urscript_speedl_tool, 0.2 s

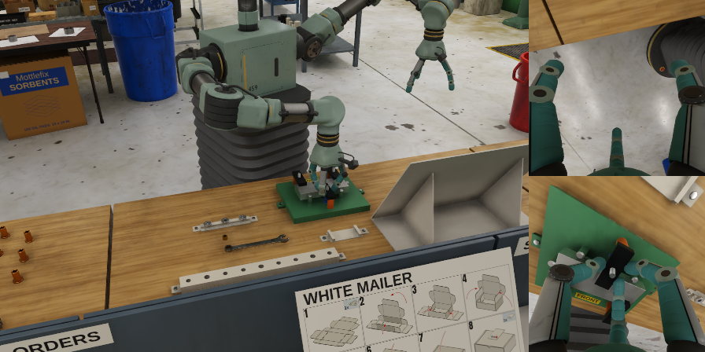R 153 720 1110, 0 100 0, -97 0 -23, 26, tips 0 -25 147, 15 11 145, -14 12 145. L 527 553 1491, 0 100 0, -83 0 -56, 142, tips 0 82 147, 71 -41 147, -71 -41 147. Base. Camera 788, -2 52 86, 100 3 0

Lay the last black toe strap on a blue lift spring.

speedl(in_tool([0.000, 0.000, 0.000, 0.00, 0.00, 0.00]), a=5) # right
rq_move(201) # right
set_thumb([0.000, -0.023, 0.000]) # right
set_index([0.020, 0.006, 0.000]) # right
set_middle([-0.019, 0.008, 0.000]) # right
speedl(in_tool([0.000, 0.000, 0.000, 0.00, 0.00, 0.00]), a=5) # left
rq_move(0) # left
set_thumb([0.000, 0.000, 0.000]) # left
set_index([0.000, 0.000, 0.000]) # left
set_middle([0.000, 0.000, 0.000]) # left
set_base([0.000, 0.000, 0.00])
